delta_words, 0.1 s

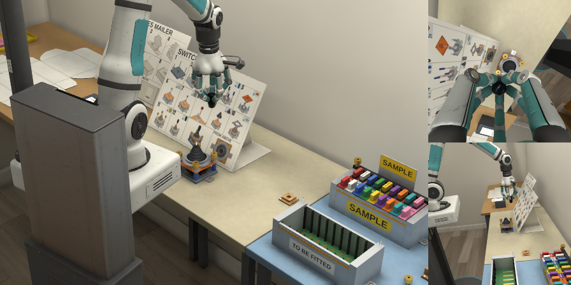R -6 969 1871, 4 100 1, -98 4 -21, 23, tips 0 -21 145, 18 -6 145, 11 15 144, -11 16 145, -19 -6 145. Base. Camera 2034, 0 52 86, 100 0 0

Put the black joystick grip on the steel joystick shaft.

R left 14 down 22 near 6 tipnear 1 ccw 19 close 15t500504498i491503495m496495497r505494496l508504496 B500500500
